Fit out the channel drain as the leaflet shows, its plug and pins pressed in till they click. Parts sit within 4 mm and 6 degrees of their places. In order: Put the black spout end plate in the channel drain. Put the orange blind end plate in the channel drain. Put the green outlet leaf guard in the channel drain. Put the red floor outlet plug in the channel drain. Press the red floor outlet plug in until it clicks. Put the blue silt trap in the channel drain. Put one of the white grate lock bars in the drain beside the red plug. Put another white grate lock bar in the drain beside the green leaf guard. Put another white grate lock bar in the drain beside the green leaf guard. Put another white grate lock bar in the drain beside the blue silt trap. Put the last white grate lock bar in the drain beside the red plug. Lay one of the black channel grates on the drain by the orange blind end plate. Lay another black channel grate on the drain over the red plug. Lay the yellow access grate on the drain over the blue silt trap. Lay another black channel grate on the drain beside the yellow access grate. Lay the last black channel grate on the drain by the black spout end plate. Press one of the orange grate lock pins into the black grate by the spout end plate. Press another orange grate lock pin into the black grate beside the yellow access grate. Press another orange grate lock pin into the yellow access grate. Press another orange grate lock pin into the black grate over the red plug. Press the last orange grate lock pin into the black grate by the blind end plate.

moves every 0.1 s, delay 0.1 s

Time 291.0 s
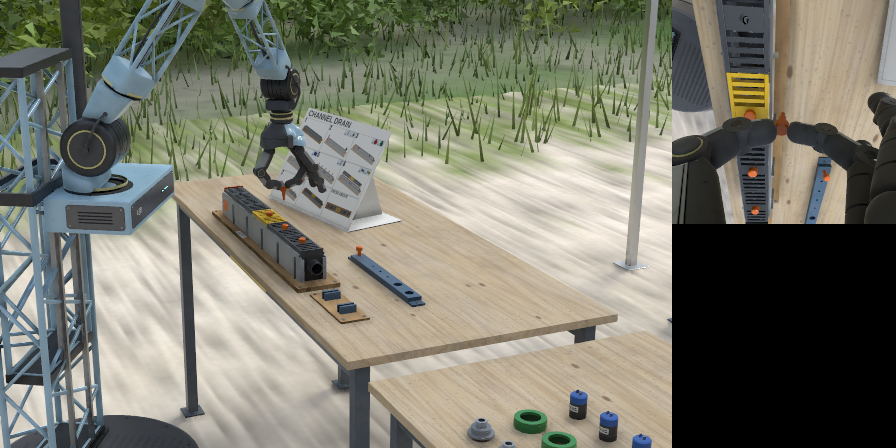C517 R457697955501600500592499538009t500481658i530595676m500513660r470595676e423544882

R454505542e496499531
R463511533e501504529
R478518521e508508523
R491518508e510508514
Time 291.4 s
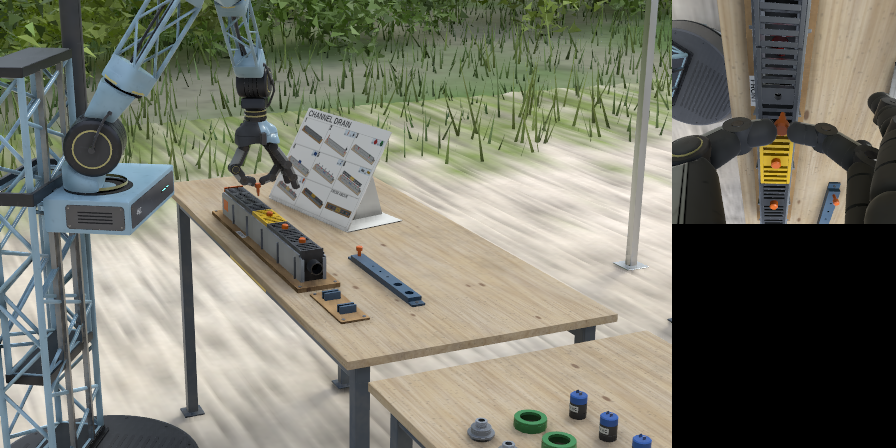C517 R442701969501600499592499538009t500481658i530595676m500513660r470595676e423545894

R497510502e507505505
hold
hold
hold
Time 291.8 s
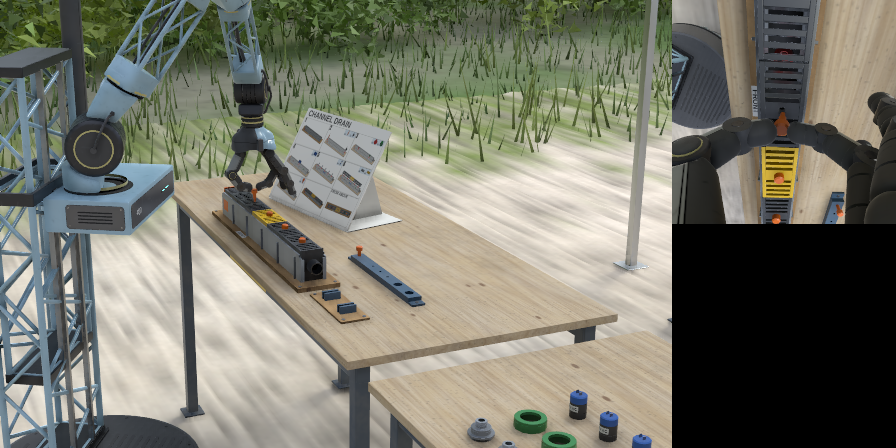C517 R441703969501600500592499538009t500481658i530595676m500513660r470595676e425546895

R500501501497500501500
R499502502495499502500
R500504503
R500506501
